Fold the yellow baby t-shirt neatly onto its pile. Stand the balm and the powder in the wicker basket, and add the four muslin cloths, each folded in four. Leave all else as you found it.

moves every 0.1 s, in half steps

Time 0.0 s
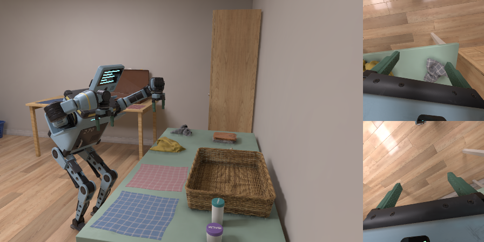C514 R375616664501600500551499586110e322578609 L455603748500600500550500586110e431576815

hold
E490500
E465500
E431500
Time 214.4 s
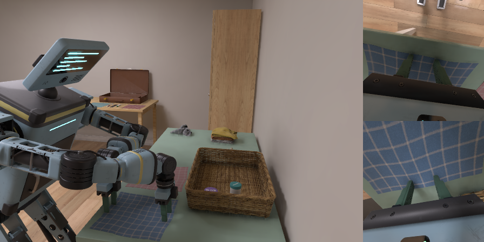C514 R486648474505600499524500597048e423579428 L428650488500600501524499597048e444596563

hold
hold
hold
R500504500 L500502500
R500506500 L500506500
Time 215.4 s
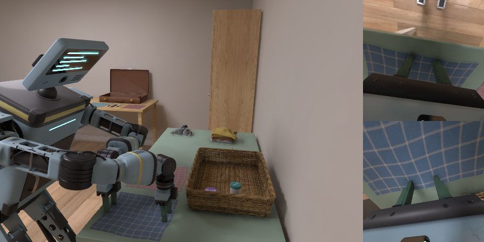C514 R486649474506600499524499597048e423580428 L428650488500600501524499597048e444596562

R500510500500500502492 L500508500500500500490
L500506500500500500490
R500508500498500500500 L500506500500500502494
L502506502500500502504
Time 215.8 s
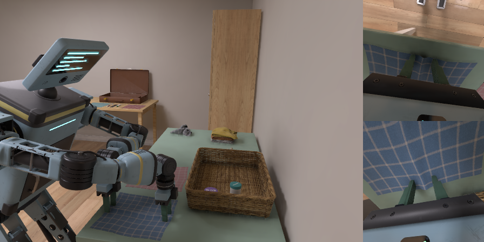C514 R486649474505600499524500597040e423580429 L428650488500600501524499597042e444596562

R500508498498500500495 L500508502500500500495
hold
L500506502
hold
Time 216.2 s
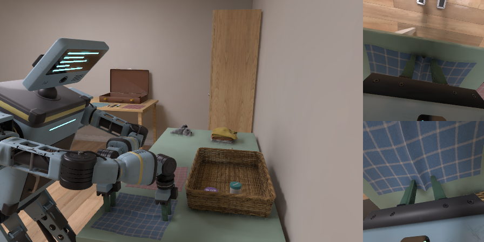C514 R486649474505600499524500597035e423580429 L428650488500600501524499597035e444596562

R499508496500500500493 L502506500500500500493
hold
L500508500
hold
R502510498498500500495 L500506500500500502494
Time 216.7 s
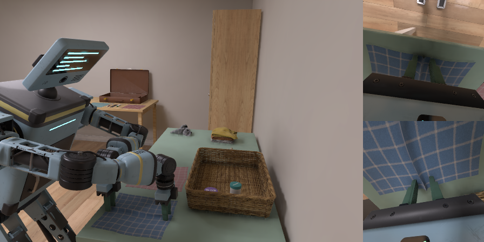C514 R486649474506600500524499597028e423580428 L428650488500600501524499597028e444596562

hold
R499508496498500500493 L500508500500500500493
hold
R499508496500502502494 L500508500500500500494
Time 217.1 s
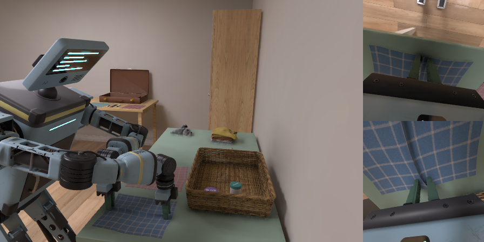C514 R486649474506600499524500597017e423580429 L428650488500600501524499597016e444596562

hold
R501510496498500500496 L500506500500500502495
hold
L502508502500500500500
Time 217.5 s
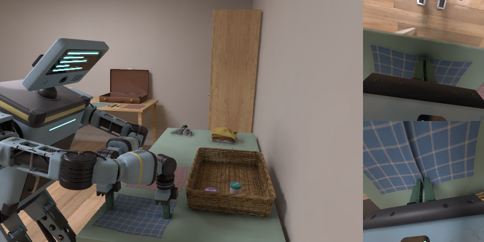C514 R486650474505600499524500597007e423580429 L428650488500600501524499597004e443596562

R500508498
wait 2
L500506502
hold
R500510498
L502508502
hold
R502508498
hold
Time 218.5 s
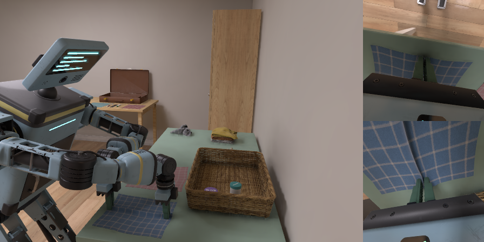C514 R486649474506600499524500597006e423580429 L428650488500600501524499597004e443596563

R500510498
hold
L500506502
hold
R500508498 L502508502
hold
hold
hold
R502510498
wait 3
R500508498
hold
L500506502
R500510498
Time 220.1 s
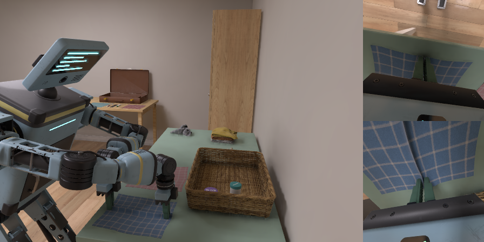C514 R486649474505600499524500597006e423580429 L428650488500600501524499597004e443596563

hold
L502508502
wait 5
R500508498
hold
R502510498
L500506502
hold
R500508498 L502508502
hold
hold
R502510498
